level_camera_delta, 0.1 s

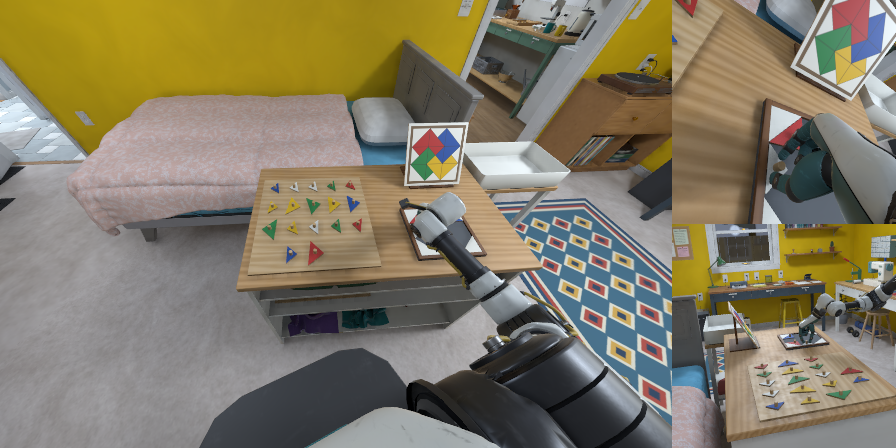R 303 604 508, -2 100 -1, 26 2 96, 7, tips 15 31 125, 16 64 125, 7 44 72, -10 40 64, -22 39 58. Base. Camera 636, 2 76 65, 100 -2 0

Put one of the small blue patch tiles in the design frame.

R500500500500500500502t500498499i499499500m500500501r500500502l501500502 B500500500
